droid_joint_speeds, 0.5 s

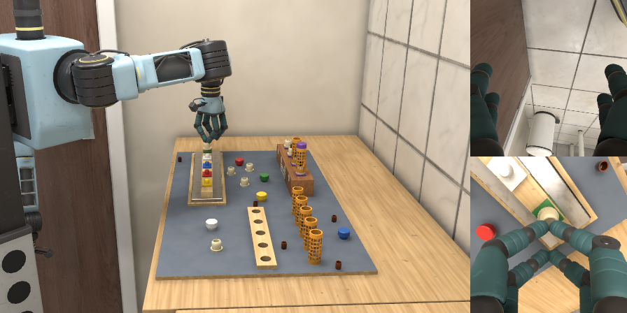R joints 96 21 -107 73 100 -77 -44, 547 -94 984, 0 0 -100, -9 100 0, 0, tips 19 -8 130, 19 9 129, -19 6 130, -19 -6 130. L joints 23 31 -128 63 -156 38 -31, 73 338 518, -12 29 -95, -68 -72 -14, 112, tips 19 66 131, 19 -66 131, -19 -66 131, -19 66 131. Torso joints 760. Base. Camera -516 -1171 1463, 69 64 -34, 68 -74 0

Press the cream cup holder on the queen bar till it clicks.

[0.06, 0.00, -0.04, 0.01, 0.05, 0.00, 0.00, 0.97, 0.000, -0.008, 0.004, 0.000, 0.011, 0.006, 0.000, 0.018, 0.007, 0.000, -0.018, 0.007, -0.01, -0.01, 0.00, -0.01, 0.00, -0.01, 0.00, 0.00, 0.000, 0.000, 0.000, 0.000, 0.000, 0.000, 0.000, 0.000, 0.000, 0.000, 0.000, 0.000, 0.002, 0.000, 0.000, 0.000]
